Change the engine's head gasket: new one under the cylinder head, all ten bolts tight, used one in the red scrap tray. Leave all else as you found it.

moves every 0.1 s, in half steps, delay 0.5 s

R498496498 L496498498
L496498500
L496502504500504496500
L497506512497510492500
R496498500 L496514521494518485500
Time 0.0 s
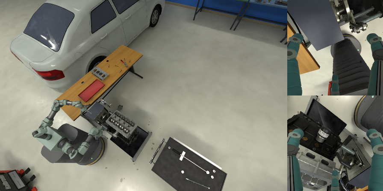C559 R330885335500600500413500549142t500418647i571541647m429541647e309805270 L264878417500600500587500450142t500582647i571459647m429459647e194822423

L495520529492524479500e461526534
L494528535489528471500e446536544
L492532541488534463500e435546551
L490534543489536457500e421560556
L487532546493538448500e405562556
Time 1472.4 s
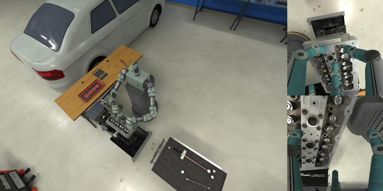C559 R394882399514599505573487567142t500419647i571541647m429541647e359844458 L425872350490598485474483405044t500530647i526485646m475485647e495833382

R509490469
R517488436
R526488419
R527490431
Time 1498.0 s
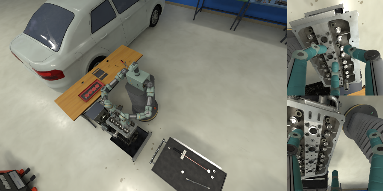C559 R371876412514599506575486565142t500418647i571541647m429541647e337834474 L408873361490598485472483405044t500530646i526485647m474485646e479831383

R523492453
R521492448
R523492449500500500500
R517490448t500494498
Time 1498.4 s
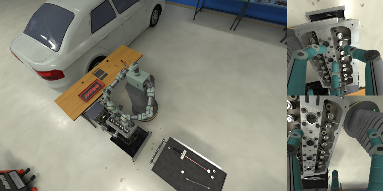C559 R379878410514599506575486565142t500418647i571541647m429541647e342836469 L410873360490599486475484404044t500530646i526485647m474485646e483831382

R493488448
R474488459
R465492492t500500499
R473498527t500501500e476514519
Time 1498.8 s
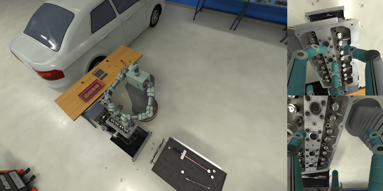C559 R383878402514599506575485564142t500423649i571541647m429541647e348835464 L410873360490598485475483405044t500530646i526485647m474485646e483831382

R477502553e455522533
R480502558
R478502559
R484506560
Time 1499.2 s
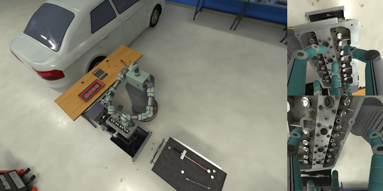C559 R382876393514599507575485565142t500417647i571541647m429541647e357832457 L410873359490598486475484405044t500530646i526485647m474485646e483831382

R504508560t500507503
R525506550t500505502
R534502517t500501501
R530496479t500499500
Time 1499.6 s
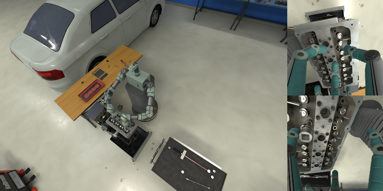C559 R377877400513599505575487565142t500413644i571541647m429541647e350834462 L410873359490598485475483405044t500530646i526485647m474485646e483831382

R523494453
R521492448
R521492450t500499499
R515490448
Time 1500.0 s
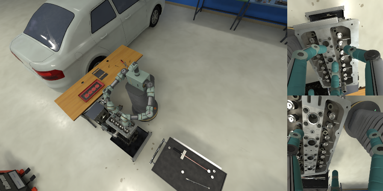C559 R379878409514599505575486565142t500419647i571541647m429541647e343836469 L410872360490598485475483405044t500530646i526485647m474485646e483831382

R493488448t500493497
R474488459
R465492492t500499500
R473496527
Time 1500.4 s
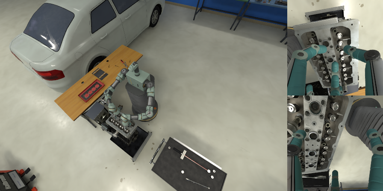C559 R383878402514599506575485564142t500423649i571541647m429541647e348835464 L410873360490598485475483405044t500530646i526485647m474485646e483831382

R477502553t500501501e455522533
R480502558t500501500
R478504559 L500496504
R482504558t500505502
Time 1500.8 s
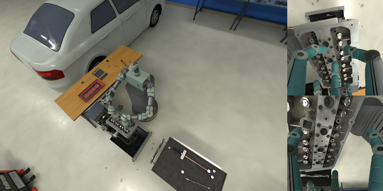C559 R382877393514599507575485565142t500417646i571541647m429541647e357832457 L410873359490598486475483405044t500530646i526485647m474485646e483831382

R506506558t500507503
R526506552
R528506537t500501500
R516502518t500499500
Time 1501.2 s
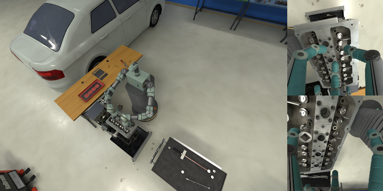C559 R377877401513599505575486565142t500413644i571541647m429541647e348835464 L410873359490598486475483405044t500530646i526485647m474485646e483831382

hold
hold
hold
hold
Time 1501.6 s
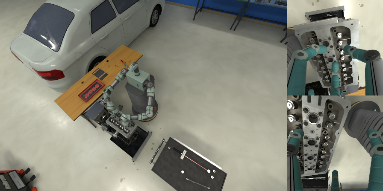C559 R379879410513599505575486565142t500419647i571541647m429541647e342836469 L410872360490598485475483405044t500530646i526485647m474485646e483831382

hold
R500496504 L498496504
L496496504
hold
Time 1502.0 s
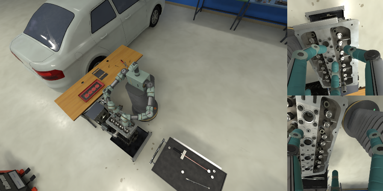C559 R380879410514599506575486565142t500418647i571541647m429541647e342836469 L410873359490598485475483405044t500530646i526485647m474485646e483831382

hold
hold
R501492476
R505488449
R513486432
